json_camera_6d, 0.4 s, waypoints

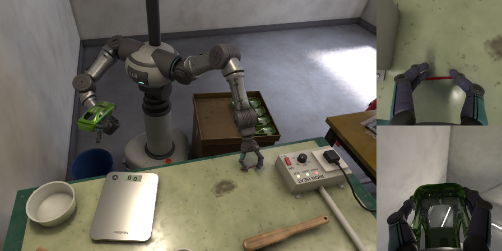R -367 0 949, -19 -1 -98, 96 22 -19, 64, tips 0 -38 96, 8 37 97, -8 38 97. L 218 142 886, 19 96 20, -97 21 -9, 31, tips 0 21 96, 8 -21 97, -8 -21 96. Camera 1491, 3 -71 -70
{"right": {"position": [-0.367, 0.000, 0.949], "rotation": [-0.218, 0.975, 0.035, 0.957, 0.220, -0.186], "gripper": 0.064, "thumb": [0.000, -0.038, 0.096], "index": [0.008, 0.037, 0.097], "middle": [-0.008, 0.038, 0.097]}, "left": {"position": [0.218, 0.142, 0.886], "rotation": [0.126, 0.177, -0.976, -0.973, 0.212, -0.087], "gripper": 0.031, "thumb": [0.000, 0.021, 0.096], "index": [0.008, -0.021, 0.097], "middle": [-0.008, -0.021, 0.096]}}

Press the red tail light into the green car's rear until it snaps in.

{"right": {"position": [-0.367, 0.000, 0.949], "rotation": [-0.217, 0.975, 0.039, 0.957, 0.220, -0.186], "gripper": 0.049, "thumb": [0.000, 0.000, 0.088], "index": [0.008, 0.010, 0.093], "middle": [-0.008, 0.005, 0.094]}, "left": {"position": [0.217, 0.138, 0.889], "rotation": [0.126, 0.178, -0.976, -0.973, 0.212, -0.087], "gripper": 0.031, "thumb": [0.000, 0.021, 0.096], "index": [0.008, -0.021, 0.097], "middle": [-0.008, -0.021, 0.096]}}
